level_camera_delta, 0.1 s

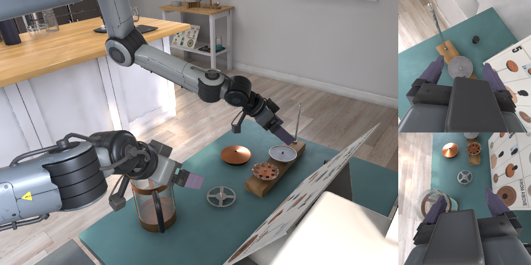R -68 422 507, 43 71 57, 80 0 -60, 94. L 235 503 788, 69 72 7, 10 0 -100, 94. Base. Camera 636, -3 53 85, 100 6 0

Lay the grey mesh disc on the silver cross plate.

R500500500 L502512501 B500500500
